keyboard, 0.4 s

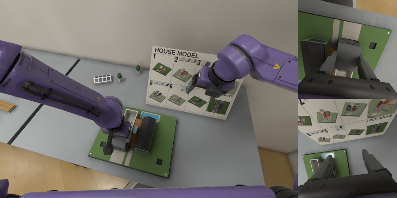R 190 393 306, -5 96 28, 97 11 -22, 80. L -115 552 196, 0 100 0, -97 0 25, 57. Base. Head -1 55. Camera 1435, 0 82 57, 100 0 0

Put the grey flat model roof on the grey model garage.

L> f6 x10
